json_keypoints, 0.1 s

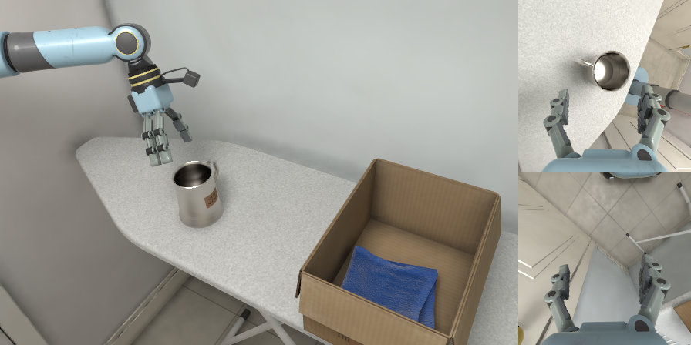R 516 -241 925, 0 0 -100, 0 100 0, 104. L 403 483 1023, 16 -37 -91, -43 -86 28, 104. Camera 463 -265 1568, 11 75 -65, 97 -21 -9
{"right": {"points": [516.0, -240.8, 1045.2, 515.9, -302.8, 925.2, 515.9, -178.8, 925.2]}, "left": {"points": [384.3, 527.5, 1132.4, 376.9, 429.6, 1039.8, 429.8, 535.9, 1005.6]}}

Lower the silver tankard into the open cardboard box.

{"right": {"points": [515.9, -240.9, 1045.3, 515.9, -302.9, 925.3, 515.9, -178.9, 925.3]}, "left": {"points": [385.3, 531.2, 1128.1, 390.2, 426.7, 1042.6, 428.8, 536.7, 1000.3]}}
